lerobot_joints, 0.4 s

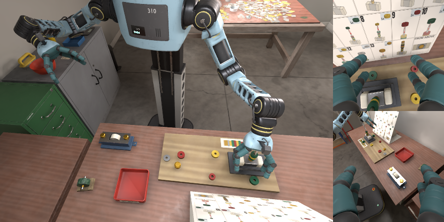R joints -15 61 30 126 -65 77 -129, 389 -235 383, 24 80 -55, 92 -37 -12, 112, tips 19 -66 131, 19 66 131, -19 66 131, -19 -66 131. L joints -1 29 30 100 -142 79 -107, 481 513 179, 57 4 -82, 8 -100 0, 77, tips 19 47 131, 19 -47 131, -19 -47 131, -19 47 131. Torso joints 818. Base. Camera 784 346 775, -59 -26 -76, -34 94 -6
{"right_j1.pos": -15.0, "right_j2.pos": 61.1, "right_j3.pos": 29.6, "right_j4.pos": 125.6, "right_j5.pos": -64.7, "right_j6.pos": 77.2, "right_j7.pos": -128.8, "right_grip.pos": 100, "right_thumb_x.pos": 18.6, "right_thumb_y.pos": -65.8, "right_thumb_z.pos": 131.2, "right_index_x.pos": 18.6, "right_index_y.pos": 65.7, "right_index_z.pos": 131.2, "right_middle_x.pos": -18.6, "right_middle_y.pos": 65.7, "right_middle_z.pos": 131.2, "right_ring_x.pos": -18.6, "right_ring_y.pos": -65.7, "right_ring_z.pos": 131.2, "left_j1.pos": -1.2, "left_j2.pos": 28.6, "left_j3.pos": 30.4, "left_j4.pos": 99.8, "left_j5.pos": -142.4, "left_j6.pos": 78.7, "left_j7.pos": -107.1, "left_grip.pos": 69, "left_thumb_x.pos": 18.6, "left_thumb_y.pos": 47.0, "left_thumb_z.pos": 131.1, "left_index_x.pos": 18.6, "left_index_y.pos": -46.6, "left_index_z.pos": 131.2, "left_middle_x.pos": -18.6, "left_middle_y.pos": -46.5, "left_middle_z.pos": 131.5, "left_ring_x.pos": -18.6, "left_ring_y.pos": 46.9, "left_ring_z.pos": 131.2, "t1.pos": 817.7, "forward.pos": 0.0, "left.pos": 0.0, "turn_left.pos": 0.0}

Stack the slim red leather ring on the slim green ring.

{"right_j1.pos": -15.1, "right_j2.pos": 61.0, "right_j3.pos": 29.8, "right_j4.pos": 125.7, "right_j5.pos": -64.6, "right_j6.pos": 77.3, "right_j7.pos": -128.7, "right_grip.pos": 100, "right_thumb_x.pos": 18.6, "right_thumb_y.pos": -65.8, "right_thumb_z.pos": 131.2, "right_index_x.pos": 18.6, "right_index_y.pos": 65.7, "right_index_z.pos": 131.2, "right_middle_x.pos": -18.6, "right_middle_y.pos": 65.7, "right_middle_z.pos": 131.2, "right_ring_x.pos": -18.6, "right_ring_y.pos": -65.7, "right_ring_z.pos": 131.2, "left_j1.pos": -1.5, "left_j2.pos": 21.7, "left_j3.pos": 19.1, "left_j4.pos": 98.6, "left_j5.pos": -148.1, "left_j6.pos": 70.0, "left_j7.pos": -107.6, "left_grip.pos": 70, "left_thumb_x.pos": 18.6, "left_thumb_y.pos": 46.6, "left_thumb_z.pos": 131.5, "left_index_x.pos": 18.6, "left_index_y.pos": -47.4, "left_index_z.pos": 131.8, "left_middle_x.pos": -18.6, "left_middle_y.pos": -47.0, "left_middle_z.pos": 131.4, "left_ring_x.pos": -18.6, "left_ring_y.pos": 47.2, "left_ring_z.pos": 131.4, "t1.pos": 817.4, "forward.pos": -0.1, "left.pos": 0.1, "turn_left.pos": 0.0}
